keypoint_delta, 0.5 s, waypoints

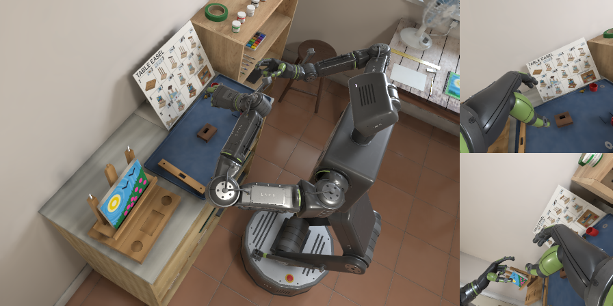R 239 986 1036, -67 -23 -70, -73 6 68, 51, tips 15 14 124, 23 79 125, 6 79 125, -10 40 66, -21 39 60. L 63 957 835, -12 91 39, 85 30 -43, 86, tips 15 3 125, 24 -97 125, 6 -97 126, -10 -40 66, -22 -39 59. Base. Camera 1276, 8 84 54, 100 -10 0

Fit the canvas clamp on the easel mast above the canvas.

R500500500500500500500500500t500500500i500500500r500500500l500500500 L515510517497496525465504456t500500500i500500501m500500500r500500500l500500500 B500500500
